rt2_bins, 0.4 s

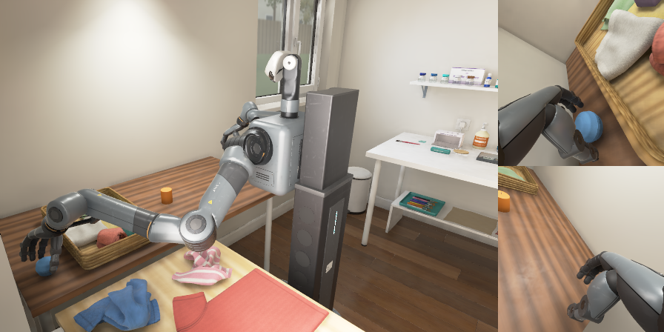R 514 -184 887, -6 -3 -100, 90 42 -7, 50, tips 17 14 124, 27 80 125, 6 80 125, -16 80 121. L 375 739 781, -3 30 -95, -99 -13 -1, 78, tips 17 0 124, 28 -94 125, 6 -95 124, -17 -95 121. Base. Camera -560 910 1378, 61 -70 -36, -75 -66 2

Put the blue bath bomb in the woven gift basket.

0 128 128 128 128 128 128 122 128 128 128 128 128 128 128 128 128 128 128 128 129 128 123 128 128 128 49 128 127 128 128 130 128 128 130 128 128 130 128 128 128 128
